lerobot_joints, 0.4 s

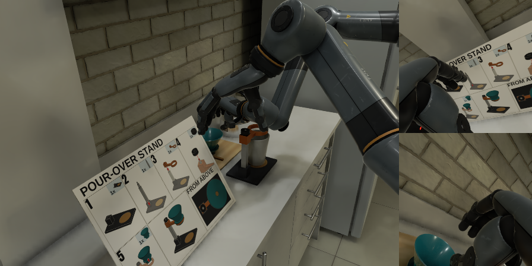R joints 89 41 -119 94 33 -91 140, 681 -210 998, 40 -40 -82, 56 -60 57, 36, tips 17 21 123, 26 73 125, 6 73 125, -15 73 121. L joints 45 57 -25 123 52 -97 53, 573 196 1183, 0 0 -100, -100 0 0, 96, tips 17 13 122, 29 -106 123, 6 -107 125, -18 -107 121. Torso joints 729. Base. Camera 491 783 1466, 23 -86 -45, -97 -23 -5
{"right_j1.pos": 88.8, "right_j2.pos": 41.4, "right_j3.pos": -118.9, "right_j4.pos": 93.7, "right_j5.pos": 32.8, "right_j6.pos": -91.4, "right_j7.pos": 140.0, "right_grip.pos": 37, "right_thumb_x.pos": 16.8, "right_thumb_y.pos": 20.6, "right_thumb_z.pos": 123.3, "right_index_x.pos": 25.9, "right_index_y.pos": 72.8, "right_index_z.pos": 125.0, "right_middle_x.pos": 5.6, "right_middle_y.pos": 72.9, "right_middle_z.pos": 125.0, "right_ring_x.pos": -14.9, "right_ring_y.pos": 73.0, "right_ring_z.pos": 120.8, "left_j1.pos": 45.3, "left_j2.pos": 57.4, "left_j3.pos": -25.2, "left_j4.pos": 122.9, "left_j5.pos": 51.7, "left_j6.pos": -97.0, "left_j7.pos": 53.2, "left_grip.pos": 100, "left_thumb_x.pos": 16.9, "left_thumb_y.pos": 12.7, "left_thumb_z.pos": 122.0, "left_index_x.pos": 29.1, "left_index_y.pos": -106.0, "left_index_z.pos": 123.5, "left_middle_x.pos": 5.6, "left_middle_y.pos": -106.9, "left_middle_z.pos": 124.6, "left_ring_x.pos": -18.0, "left_ring_y.pos": -107.0, "left_ring_z.pos": 121.0, "t1.pos": 728.8, "forward.pos": 0.0, "left.pos": 0.0, "turn_left.pos": 0.0}

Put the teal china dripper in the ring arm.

{"right_j1.pos": 88.9, "right_j2.pos": 59.7, "right_j3.pos": -119.9, "right_j4.pos": 103.9, "right_j5.pos": 21.5, "right_j6.pos": -64.5, "right_j7.pos": 136.3, "right_grip.pos": 37, "right_thumb_x.pos": 16.9, "right_thumb_y.pos": 20.6, "right_thumb_z.pos": 123.3, "right_index_x.pos": 25.8, "right_index_y.pos": 72.8, "right_index_z.pos": 125.0, "right_middle_x.pos": 5.6, "right_middle_y.pos": 73.7, "right_middle_z.pos": 124.9, "right_ring_x.pos": -15.0, "right_ring_y.pos": 73.0, "right_ring_z.pos": 120.8, "left_j1.pos": 45.1, "left_j2.pos": 57.6, "left_j3.pos": -25.0, "left_j4.pos": 123.1, "left_j5.pos": 51.7, "left_j6.pos": -96.9, "left_j7.pos": 53.2, "left_grip.pos": 100, "left_thumb_x.pos": 16.9, "left_thumb_y.pos": 12.7, "left_thumb_z.pos": 122.0, "left_index_x.pos": 29.1, "left_index_y.pos": -106.0, "left_index_z.pos": 123.5, "left_middle_x.pos": 5.6, "left_middle_y.pos": -106.9, "left_middle_z.pos": 124.6, "left_ring_x.pos": -18.0, "left_ring_y.pos": -107.0, "left_ring_z.pos": 121.0, "t1.pos": 729.0, "forward.pos": 0.1, "left.pos": 0.0, "turn_left.pos": 0.0}
